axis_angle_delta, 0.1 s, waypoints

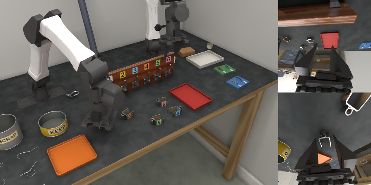R 398 -155 19, 7 -7 -100, 66 76 -1, 52. L 294 230 156, 29 -9 -95, 28 96 -1, 44. Camera 1024 -395 645, -68 43 -59, 54 84 -1

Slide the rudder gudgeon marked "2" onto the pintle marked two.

right position: 0.0 0.0 0.0; rotation: 0.33 -0.93 -0.15 0.1; gripper: 1.9
left rotation: 0.12 -0.33 0.94 0.1
